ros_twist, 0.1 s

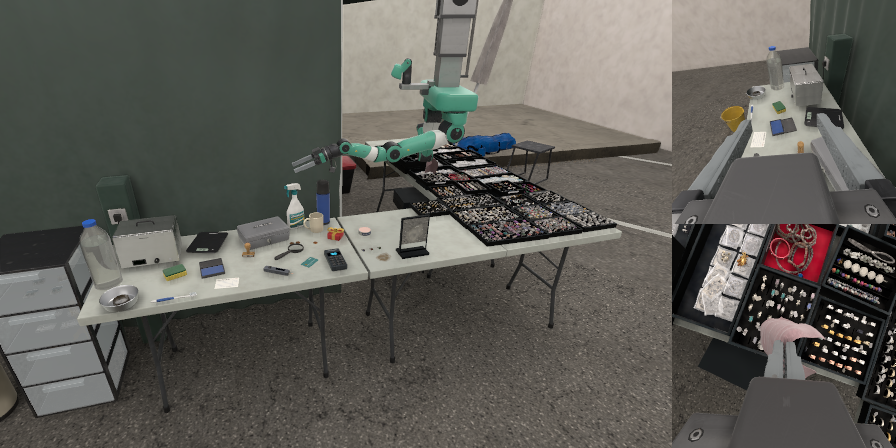R -102 -577 968, -37 -21 -91, -50 87 0, 2. L 738 356 1220, 92 20 -34, 21 -98 0, 80. Base. Camera 537 2082 1814, 1 -89 -46, -100 -1 0

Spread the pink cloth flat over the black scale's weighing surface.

right_twist: {linear: {x: 0.000, y: 0.000, z: 0.000}, angular: {x: 0.00, y: 0.00, z: 0.00}}
right_gripper: {position: 0.000}
left_twist: {linear: {x: 0.000, y: 0.000, z: 0.000}, angular: {x: 0.00, y: 0.00, z: 0.00}}
left_gripper: {position: 0.080}
cmd_vel: {linear: {x: 0.067, y: 0.117}, angular: {z: 0.12}}
